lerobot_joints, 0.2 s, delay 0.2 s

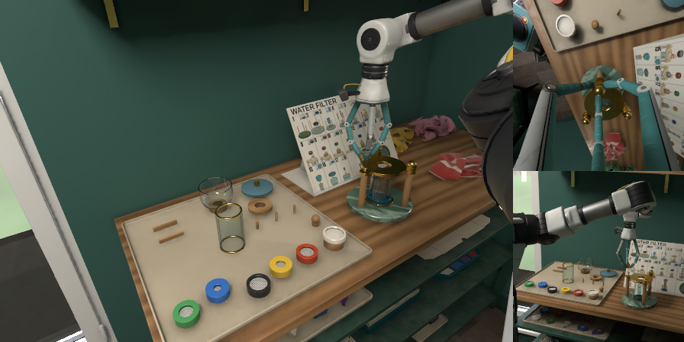R joints 53 130 -77 99 -69 70 -125, 163 -668 197, 0 0 -100, 6 -100 0, 21, tips 0 -15 199, 15 9 199, -15 10 199. Torso joints 389. Base. Camera 197 157 575, 28 -84 -47, -96 -29 -6
{"j1.pos": 53.3, "j2.pos": 129.8, "j3.pos": -76.5, "j4.pos": 99.4, "j5.pos": -68.8, "j6.pos": 70.4, "j7.pos": -124.8, "grip.pos": 12, "thumb_x.pos": 0.0, "thumb_y.pos": -15.3, "thumb_z.pos": 198.5, "index_x.pos": 14.9, "index_y.pos": 9.3, "index_z.pos": 198.7, "middle_x.pos": -15.4, "middle_y.pos": 9.5, "middle_z.pos": 199.1, "t1.pos": 388.9, "forward.pos": 0.0, "left.pos": 0.0, "turn_left.pos": 0.0}

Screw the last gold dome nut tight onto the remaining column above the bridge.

{"j1.pos": 54.4, "j2.pos": 128.7, "j3.pos": -80.0, "j4.pos": 98.9, "j5.pos": -70.5, "j6.pos": 67.9, "j7.pos": -130.1, "grip.pos": 4, "thumb_x.pos": 0.0, "thumb_y.pos": -6.3, "thumb_z.pos": 196.5, "index_x.pos": 1.9, "index_y.pos": 0.3, "index_z.pos": 194.7, "middle_x.pos": -0.4, "middle_y.pos": 1.5, "middle_z.pos": 194.1, "t1.pos": 388.9, "forward.pos": 0.0, "left.pos": 0.1, "turn_left.pos": 0.0}
